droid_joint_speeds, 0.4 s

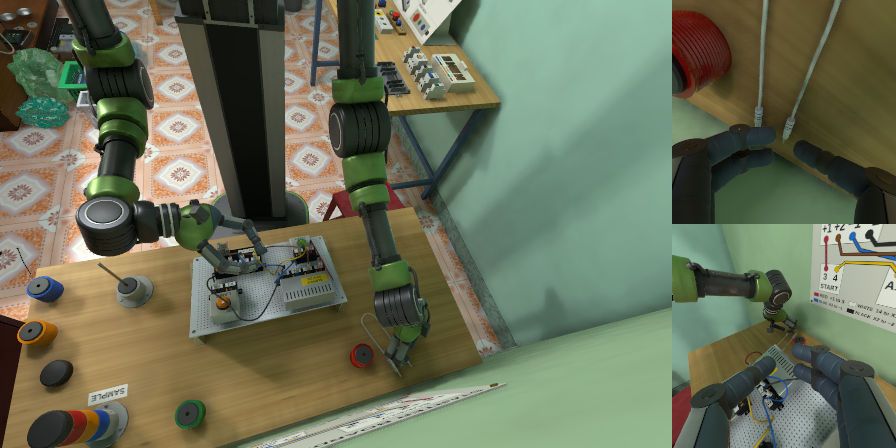R joints -9 0 96 76 -99 17, 481 62 246, 39 85 -34, 91 -42 0, 16, tips 0 -17 145, 12 16 146, -12 16 147. L joints 12 27 46 -36 -71 -41, 646 400 26, 45 9 -89, -59 78 -22, 16, tips 0 17 130, 12 -16 130, -12 -16 131. Torso joints 738. Base. Camera 733 119 801, -49 16 -86, 9 99 13

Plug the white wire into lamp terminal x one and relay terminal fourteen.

[0.00, 0.00, 0.00, 0.00, 0.00, 0.00, 0.87, 0.000, 0.000, 0.000, 0.000, 0.000, 0.000, 0.000, 0.000, 0.000, 0.01, 0.06, -0.18, -0.01, 0.12, 0.01, 0.87, 0.000, 0.000, 0.000, 0.000, 0.000, 0.000, 0.000, 0.000, 0.000, 0.000, 0.000, 0.000, 0.000]
